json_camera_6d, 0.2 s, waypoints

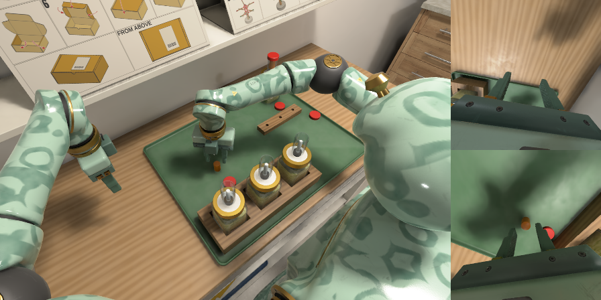R -28 25 735, 4 62 79, 99 10 -12, 40. L -276 65 573, 3 62 79, -59 -63 51, 60. Base. Camera 662, -4 -61 -79
{"right": {"position": [-0.028, 0.025, 0.735], "rotation": [0.152, -0.781, 0.606, 0.988, 0.097, -0.123], "gripper": 0.040}, "left": {"position": [-0.276, 0.065, 0.573], "rotation": [-0.808, 0.478, -0.344, -0.588, -0.626, 0.512], "gripper": 0.060}, "base": [0.000, 0.000, 0.000]}

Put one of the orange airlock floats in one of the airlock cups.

{"right": {"position": [-0.027, 0.035, 0.750], "rotation": [0.152, -0.785, 0.601, 0.988, 0.099, -0.121], "gripper": 0.037}, "left": {"position": [-0.276, 0.065, 0.573], "rotation": [-0.808, 0.478, -0.344, -0.588, -0.626, 0.512], "gripper": 0.060}, "base": [0.000, 0.000, 0.000]}
